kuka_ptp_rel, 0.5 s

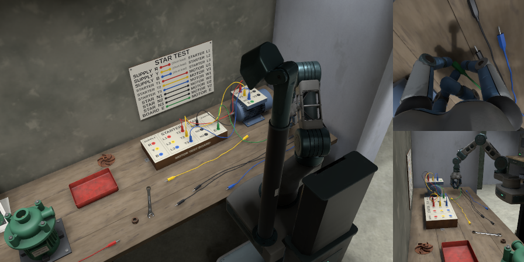R joints 80 -52 38 102 4 37 -137, 447 -375 812, 2 -7 -100, -29 95 -7, 0, tips 0 -32 158, 20 0 159, 0 -23 98, -7 0 155. Torso joints 571. Base. Camera -532 624 2006, 67 -32 -67, -49 -87 -7

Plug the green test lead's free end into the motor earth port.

SET_thumb({thumb_x 0.0, thumb_y 20.8, thumb_z -2.2})
SET_index({index_x -7.2, index_y 0.0, index_z -3.2})
SET_ring({ring_x 5.7, ring_y 0.0, ring_z -3.8})
